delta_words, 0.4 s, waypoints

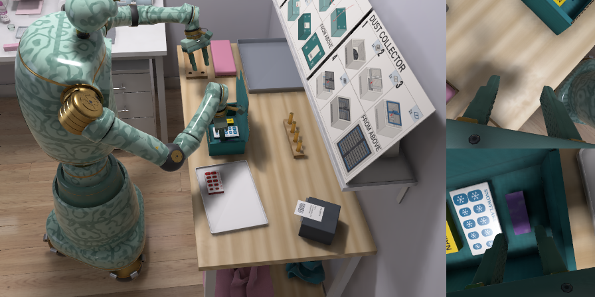R 53 1286 1226, 14 99 2, 11 1 -99, 34. L -39 1195 1529, 23 92 -30, -79 0 -61, 50. Base. Camera 1348, 3 74 67, 100 -4 0

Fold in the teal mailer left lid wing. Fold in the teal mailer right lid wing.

R left 8 up 59 near 15 tipnear 1 ccw 9 L right 0 B500500500
